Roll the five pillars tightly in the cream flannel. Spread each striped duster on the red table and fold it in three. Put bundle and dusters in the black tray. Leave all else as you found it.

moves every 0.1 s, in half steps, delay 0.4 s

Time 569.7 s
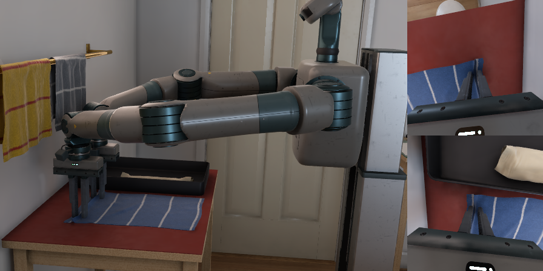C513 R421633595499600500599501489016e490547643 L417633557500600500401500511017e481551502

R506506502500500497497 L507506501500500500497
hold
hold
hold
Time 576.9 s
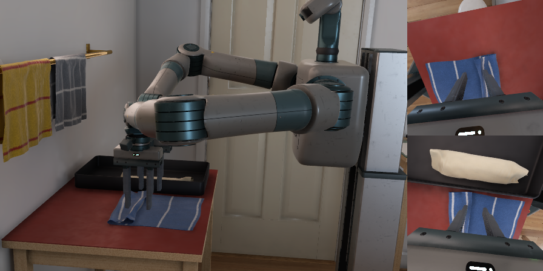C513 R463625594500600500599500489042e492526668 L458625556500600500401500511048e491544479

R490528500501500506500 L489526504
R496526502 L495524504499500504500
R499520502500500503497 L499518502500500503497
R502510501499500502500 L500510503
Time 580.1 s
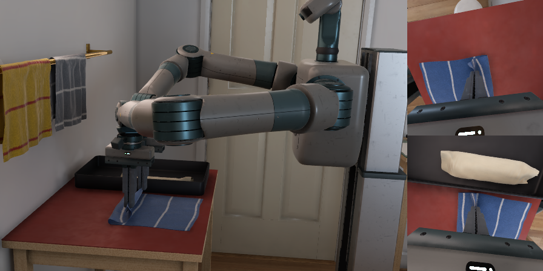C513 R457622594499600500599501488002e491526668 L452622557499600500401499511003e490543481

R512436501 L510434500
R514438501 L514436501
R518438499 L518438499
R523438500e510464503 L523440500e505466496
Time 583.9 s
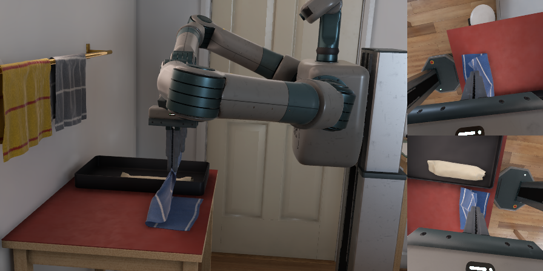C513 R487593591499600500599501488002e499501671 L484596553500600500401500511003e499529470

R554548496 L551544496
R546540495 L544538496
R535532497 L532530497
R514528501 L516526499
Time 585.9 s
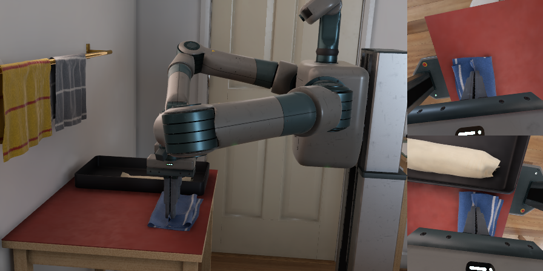C513 R483630591500600500599500488002e492525667 L481630553500600500401500511003e496547471

hold
hold
L502500501
R500502503 L502502501
R500504503500500500506 L502504501500500500505
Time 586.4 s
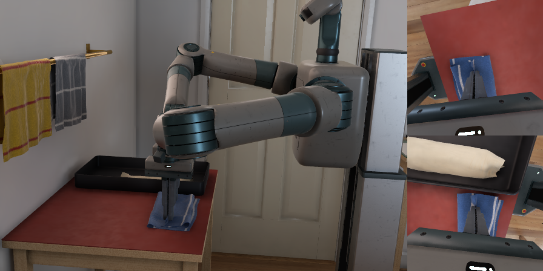C513 R481632591500600500599500488002e492526667 L480631553500600500401500511003e496548472

R498504503 L499502502
R496500502500500500506 L496500502500500500508
R493498502 L493498502
R493498502500500500508 L493498502499500502508
R492500504 L490498503
R490500503499500502508 L490500503499500502508
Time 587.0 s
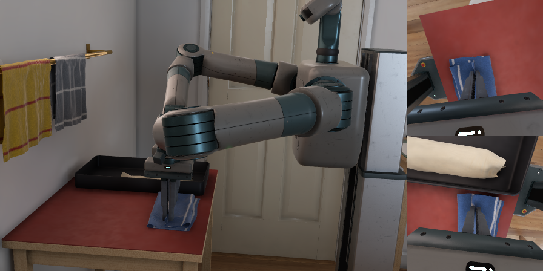C513 R481632591500600500599500488013e491526667 L480632553500600500401500511014e496549472

R490500503 L489500501500500500500
R490500503500500500508 L490500503500500500508
R490502503500500500500 L490500503
R490502503500500500507 L490500503500500500507
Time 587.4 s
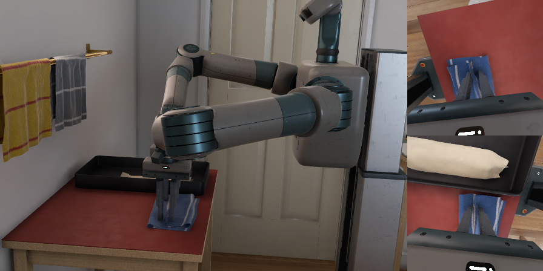C513 R479632592500600500599500488029e491527667 L478632554500600500401500511030e496549472

R490502503 L490502503
R490502503500500500504 L490502503500500500504
R492500501 L493500502
R493500502 L493500502499500502497
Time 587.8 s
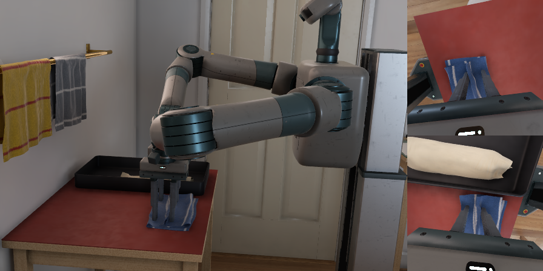C513 R478633592500600500599500488044e491527667 L476633554500600500401500511045e495549473

hold
hold
hold
L502498501
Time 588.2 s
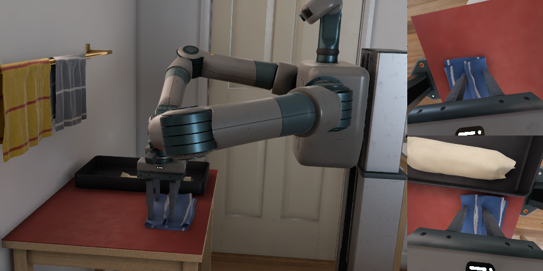C513 R476633592500600500599500488048e491528667 L475633554500600500401500511048e495549473

R502492501 L502490501
R502480501500500503497 L502480501
R506468502 L504470501
R513462500499500502496 L512462501500500500497
R526468500500500500500 L526468500
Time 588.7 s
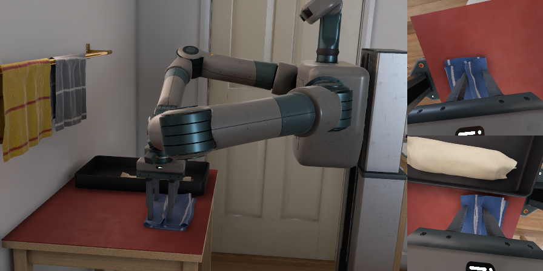C513 R476633592500600500599500488048e491528667 L474633554500600500401500511046e495549474

R537478498 L537478498
R546488495e501486493 L544488496
R551496494500500500496e500488490 L549494495500500500495
R552500495e500490490 L551498496
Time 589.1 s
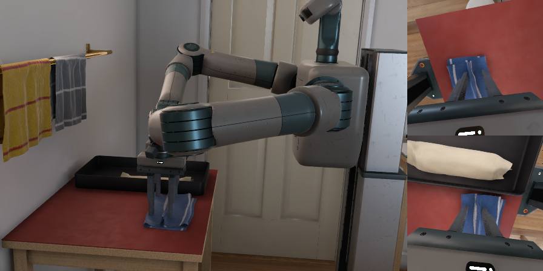C513 R476628592499600500599501488042e492525668 L475628554500600500401500511043e495547473

R549506495 L548504497
R538516497 L537516498
R527528498 L527526498
R516532499 L516530499
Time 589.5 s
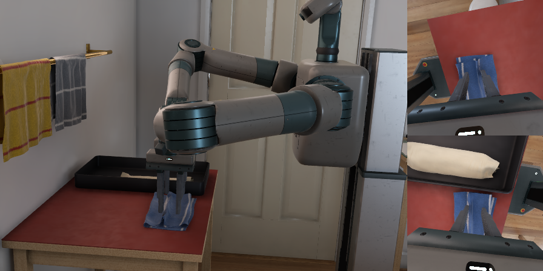C513 R485626591499600500599501488038e492522667 L483626553500600500401500511038e497546471

R510528500 L510526500
R507516501 L504516501
L504510501
hold
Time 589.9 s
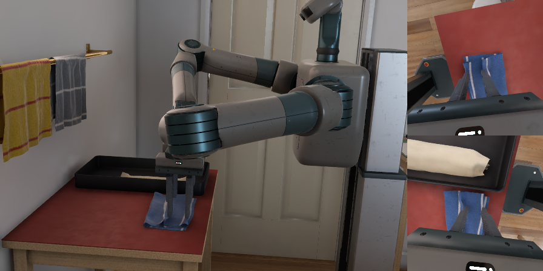C513 R489629590499600500599501488038e492523666 L488629553500600500401500511038e497547470

R502500501
hold
hold
hold
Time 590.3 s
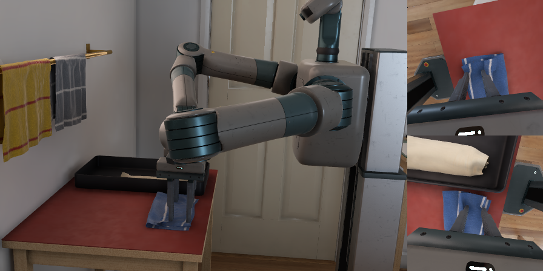C513 R490633590500600500599500488038e491525665 L488632552500600500401500511038e498550470

R502502501 L502502501
hold
R502504501 L502502501
L502502501
L502504501
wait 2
R502504501500500500495 L502504501500500500495
R499504502 L499502502
R498504503500500500495 L499504502500500500495
R496504502 L496504502
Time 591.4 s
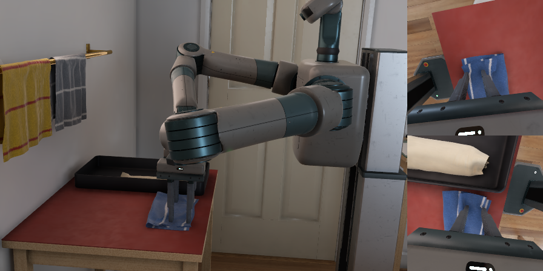C513 R490633590499600500599501488038e491526665 L488633552500600500401500511038e498550470

R496504502500500500495 L496504502500500500495
R495504504 L496502502
R495504504500500500496 L496502502500500500496
R493504502 L494504501
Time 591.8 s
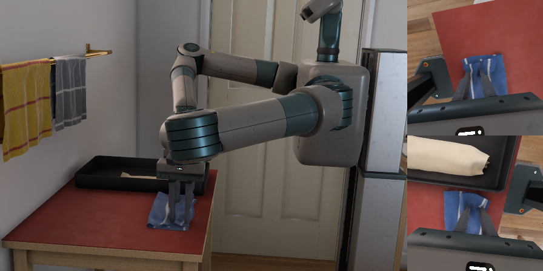C513 R490633590500600500599500488029e491526665 L488633552500600500401500511029e498550470

R495504504500500500496 L494504501500500500495
R495504504 L494504501
R495504504500500500495 L496502502500500500496
L496504502
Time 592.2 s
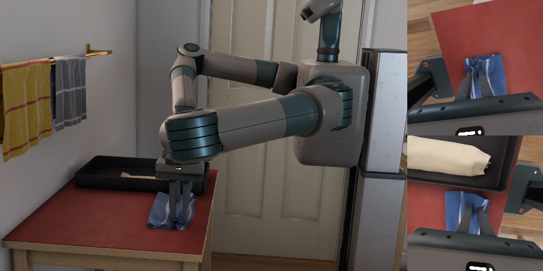C513 R489633590500600500599500488020e491526665 L487633553500600500401500511021e498550470

R496506502500500500497 L496504502500500500496
R495504504 L493504502
R495504504502500501495 L493504502500500500495
R492506504502500501495 L493502502
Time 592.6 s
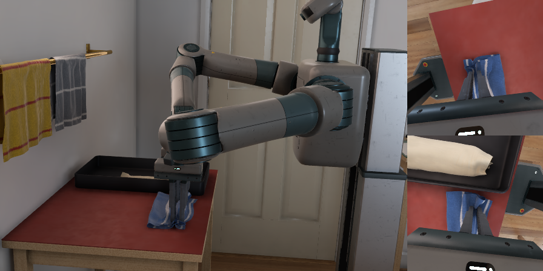C513 R488633590500600500599500488012e491526666 L487633553500600500401500511013e498550470

L494504501
hold
R498504503
L500504500497500500490
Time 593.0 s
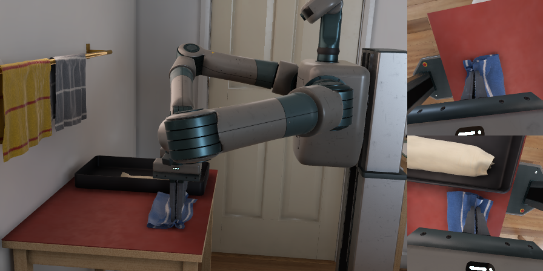C513 R487633590500600500599500488004e491526666 L486633553500600500401500511004e497550470

hold
hold
L500504500500500500500
hold
